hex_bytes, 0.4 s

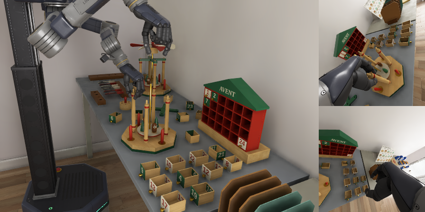R -3 125 789, 0 100 0, 96 0 -27, 22, tips 15 21 124, 15 73 126, 7 43 74, -10 40 66, -21 39 59. L -101 363 1032, -1 100 0, -94 -1 34, 10, tips 15 -34 125, 24 -59 125, 6 -58 125, -10 -43 56, -22 -42 51. Base. Camera 568, 1 37 93, 100 -4 0

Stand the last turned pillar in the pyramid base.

800800800800800800C3F800800800800800800800800800800800800800800800805807835800800800FFF800800800800800800800800800800800800800800800800800800
